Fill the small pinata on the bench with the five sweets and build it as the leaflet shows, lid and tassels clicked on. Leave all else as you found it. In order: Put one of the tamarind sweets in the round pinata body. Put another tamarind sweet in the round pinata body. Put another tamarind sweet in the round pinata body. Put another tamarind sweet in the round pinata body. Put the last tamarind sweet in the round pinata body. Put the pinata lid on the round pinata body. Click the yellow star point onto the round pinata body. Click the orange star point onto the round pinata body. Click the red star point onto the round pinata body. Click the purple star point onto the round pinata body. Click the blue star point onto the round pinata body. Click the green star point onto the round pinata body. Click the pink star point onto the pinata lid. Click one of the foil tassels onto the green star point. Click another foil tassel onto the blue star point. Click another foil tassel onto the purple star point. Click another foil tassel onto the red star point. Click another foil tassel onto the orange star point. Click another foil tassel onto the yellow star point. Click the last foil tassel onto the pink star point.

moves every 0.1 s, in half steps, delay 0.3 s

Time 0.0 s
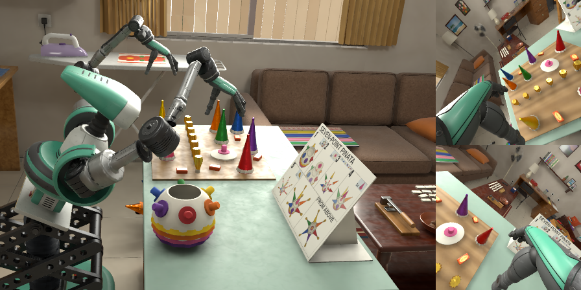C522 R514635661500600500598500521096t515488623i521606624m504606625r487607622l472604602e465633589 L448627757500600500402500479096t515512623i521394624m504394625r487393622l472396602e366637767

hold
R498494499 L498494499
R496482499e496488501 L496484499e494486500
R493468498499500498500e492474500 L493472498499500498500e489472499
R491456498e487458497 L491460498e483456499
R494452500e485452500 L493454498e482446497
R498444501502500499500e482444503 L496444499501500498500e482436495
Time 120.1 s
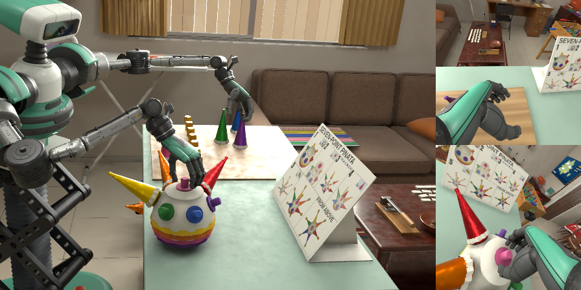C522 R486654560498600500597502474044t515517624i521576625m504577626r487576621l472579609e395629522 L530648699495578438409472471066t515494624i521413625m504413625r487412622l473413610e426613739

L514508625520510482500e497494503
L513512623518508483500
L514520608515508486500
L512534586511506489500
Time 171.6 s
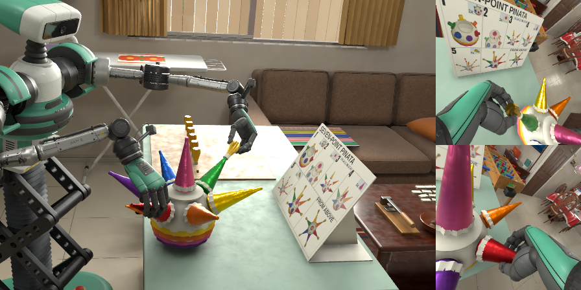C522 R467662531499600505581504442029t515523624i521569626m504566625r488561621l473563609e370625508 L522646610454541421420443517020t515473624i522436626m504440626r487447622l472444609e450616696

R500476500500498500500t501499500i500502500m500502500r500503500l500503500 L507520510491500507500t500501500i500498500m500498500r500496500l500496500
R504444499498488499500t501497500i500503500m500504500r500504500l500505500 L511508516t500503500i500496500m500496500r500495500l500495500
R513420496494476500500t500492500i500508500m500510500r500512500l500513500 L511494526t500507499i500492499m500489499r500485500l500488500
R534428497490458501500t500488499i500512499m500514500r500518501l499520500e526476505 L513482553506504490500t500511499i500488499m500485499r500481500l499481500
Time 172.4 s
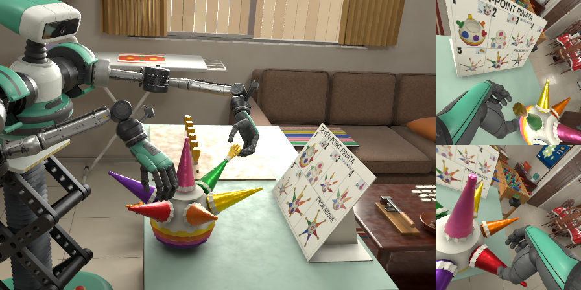C522 R474646530497600499594502467057t515510624i521583625m504582625r488580622l472584609e376620509 L526647621453541421419445520048t515485624i521422625m503423625r487427622l472424610e450617699

R573510500485436500500l500502500 L439522608528528451500
R573520500485438500500 L438526605528530453500
R570528499485444500500t500501500 L439528602531534454500
R547530497489464499500 L439530602532536458500
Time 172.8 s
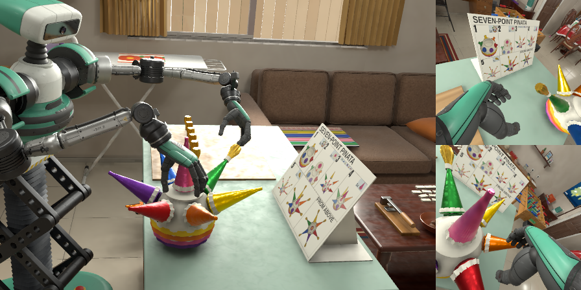C522 R489646531499599488599503513064t515507624i522586626m504586625r488586621l473588609e387620514 L517651645461569439408470525054t515488625i521419626m503418625r487419622l472416609e439616724

R522524496495482497500 L437532603532536460500
R503514497 L435534601532534464500
R499506498 L436536599530532467500
L444544588524528475500
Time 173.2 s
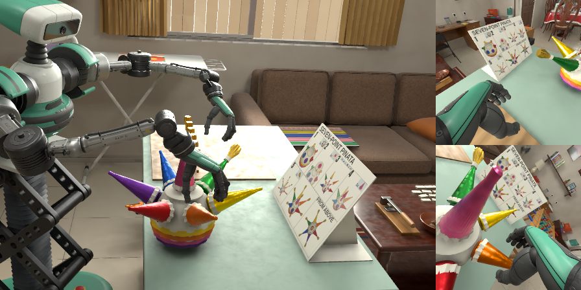C522 R500651530503598481592505540064t515507624i522586626m504586625r488587621l473589609e396620521 L506658665473588461409490541054t515487625i521419626m503418625r487419622l472416609e428615737

L454550573520522482500
L473544543512514490500
L488530518
L499514502
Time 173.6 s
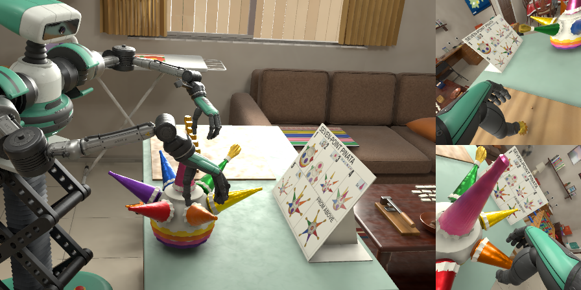C522 R500652530504598481591504541064t515508624i522586626m504586625r488587621l473589609e396621521 L493668687489598485420500560054t515487625i521419626m503418625r487419622l472416609e407612751

L500504500
hold
hold
hold
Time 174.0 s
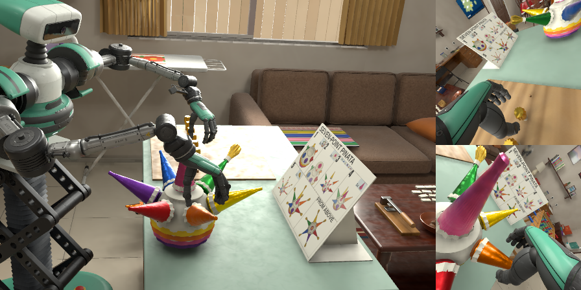C522 R500653530504598481591504541064t515508624i522586626m504586625r488587621l473589609e396621521 L492672689490599488421500562054t515487625i521419626m503418625r487419622l472416609e406612751

R497510497t500503500i499499499m500497500r500497500l500499500 L499516496502502499500t500495500i500503500m501503500r500503500l500504500
R496522495501502502500t500505500i499497499m500495500r500495500l500497500 L498532492t500493500i500505500m501505500r500505500l500507500
R498532492t500505500i500496500m500495500r500495500 L496542493502500499500m500505500r500505500
R500534494t500505500i500494500m500495500r500495500l500496500 L496540495t500495500i500505500m500505500r500506500l500506500
R500532494t500504500i500495500m500495500r500495500l500496500 L497536497t500495500i500505500m500505500r500506500l500506500
R501524496t500504500i500495500m500495500r500495500 L498528499i500506500m500505500r500506500l500506500
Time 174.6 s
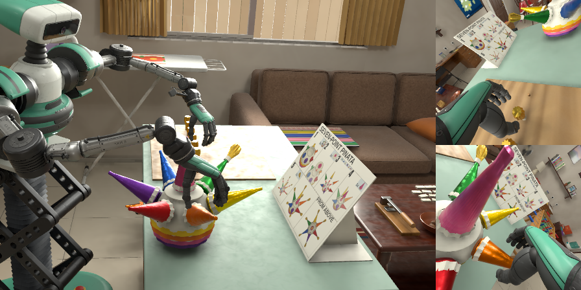C522 R499655529503598481591504540060t515510624i521585625m504584625r488584621l473587610e395622521 L491675688490599489422499562048t515484625i521421626m504421625r487421622l472420609e406613751

R499514498t500504500i500495500m500495500r500495500l500497500 L498516501t500495500i500506500m500505500r500506500l500506500
Rt500504500i500495500m500495500r500495500l500497500 Lt500495500i500506500m500505500r500506500l500505500
Rt500504500i500495500m500495500r500495500l500497500 Lt500494500i500506500m500505500r500506500l500505500
R500498500t500504500i500495500m500495500r500495500l500497500 Lt500494500i500506500m500505500r500506500l500505500
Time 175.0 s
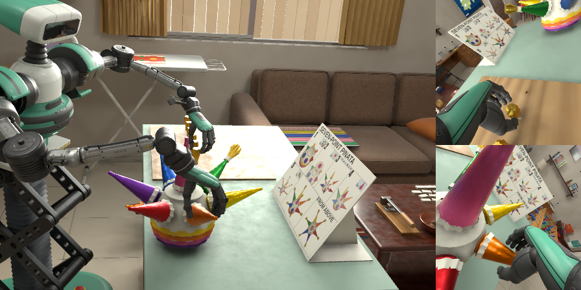C522 R500662528503598482591505540047t515515624i521578625m504577625r488577621l473582610e395625521 L491683688490599489422499562034t515478625i521429626m504428625r487429622l472428609e407614750

Rt500504500i500495500m500495500r500495500l500497500 Lt500499500i500501500m500505500r500506500l500505500
Rt500504500i500495500m500495500r500495500l500497500 Lt500499499m500505500r500506500l500504500
Rt500499500i500501500m500495500r500495500l500497500 Lm500505500r500506500l500504500
Rt500501500i500499500m500499500r500496500l500496500 Lt500493498i500505499m500501499r500502499
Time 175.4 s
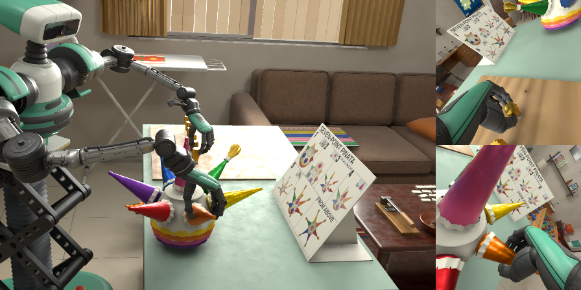C522 R500662528503598482591505540037t515520624i521573625m504571625r488571621l473578610e395625521 L491683688491599489422499562025t515474625i521433626m504434625r487436622l472435609e407614750

Rt500509498i500495499m500499499l500491500 Lt501484497i500509498m500502499
Rt501518496i500490498m500497498 Lt502480495i500510497m500503498
Rt502523494i500488497m500494498 L500498500i500510497m500504498
Li500511497m500505498
